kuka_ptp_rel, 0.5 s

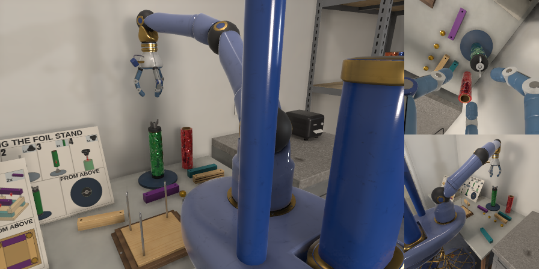R joints -153 -51 -111 55 -48 98 25, 616 10 389, 0 -1 -100, 100 -3 0, 60, tips 0 -38 146, 33 19 147, -33 19 147. Torso joints 590. Base. Camera -317 429 538, 78 -54 -30, -57 -82 -1

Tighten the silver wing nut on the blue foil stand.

END
